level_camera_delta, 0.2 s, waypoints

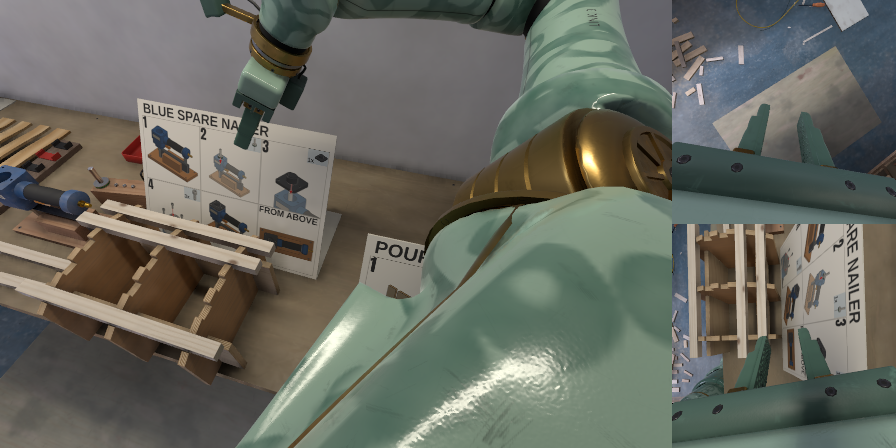R -130 280 395, -48 88 6, 12 0 99, 33. L -692 441 -122, -43 88 -22, -47 0 88, 33. Base. Head -55 52. Camera 609, 0 78 62, 100 0 0

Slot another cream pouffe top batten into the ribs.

R499500499500500500500 L498501499500500500500 B509518468
